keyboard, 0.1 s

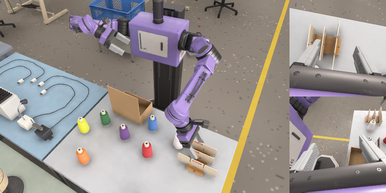R -138 615 952, 83 52 -20, -22 -3 -97, 94. L 179 827 481, 44 86 -26, -51 0 -86, 76. Base. Camera 1007, -4 72 69, 100 5 0

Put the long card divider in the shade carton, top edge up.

L> d1 f13 s1 x40
